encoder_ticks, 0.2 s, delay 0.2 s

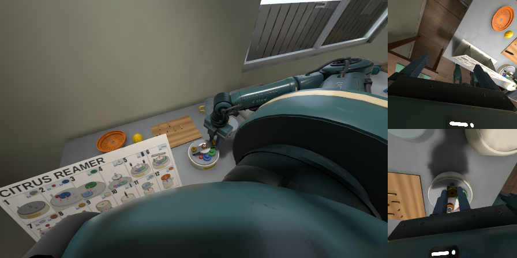R joints 12 90 -39 129 -107 69 130, 289 -363 903, 1 1 -100, -100 -4 -1, 24. L joints 114 45 -86 72 -79 115 -150, 505 314 1252, 0 0 -100, 0 -100 0, 110. Torso joints 455. Base. Head -42 48. Camera 88 -53 1381, 50 -45 -74, -67 -74 0
2184,3070,1609,3516,826,2833,3524,24,3350,2557,1069,2868,1148,3360,346,110,455,0,0,2048,1570,2594

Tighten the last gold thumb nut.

2184,3070,1609,3516,825,2833,3531,39,3350,2557,1069,2868,1148,3360,346,110,455,0,0,2048,1570,2594
